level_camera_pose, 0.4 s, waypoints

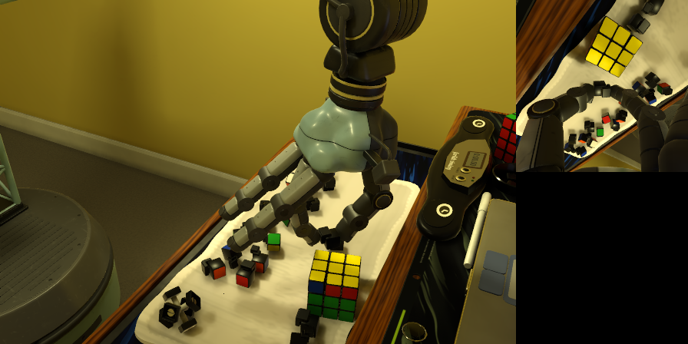R 90 411 519, -9 100 -2, -97 -9 -23, 20, tips 0 -22 176, 30 126 156, 0 21 180, -30 126 156. Camera 487, 0 53 85, 100 0 0
R522603380491600498403491477020t500500500i500500500m500500500r500500500

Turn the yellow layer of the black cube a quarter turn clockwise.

R523611380489599498403489480005t500511496i500502498m500484495r500502498
